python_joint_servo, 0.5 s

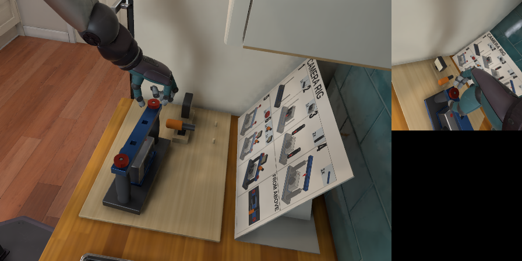R joints -18 36 14 107 22 2 -37, 499 292 169, 0 -1 -100, 74 68 -1, 39, tips 15 20 124, 23 74 125, 6 73 125, -10 40 66, -21 39 59. Torso joints 864. Camera 753 -268 643, -18 72 -68, 94 33 10
arm.servo_j([-0.320, 0.632, 0.241, 1.866, 0.375, 0.035, -0.646])
arm.gripper.move(0.039)
arm.move_thumb(0.015, 0.020, 0.124)
arm.move_index(0.023, 0.074, 0.125)
arm.move_middle(0.006, 0.073, 0.125)
arm.move_ring(-0.010, 0.040, 0.066)
arm.move_little(-0.021, 0.039, 0.059)
torso.move(0.864)

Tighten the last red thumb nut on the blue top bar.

arm.servo_j([0.122, 0.936, 0.746, 1.531, 0.086, 0.697, -1.461])
arm.move_middle(0.006, 0.074, 0.125)
arm.move_little(-0.022, 0.039, 0.059)
torso.move(0.865)
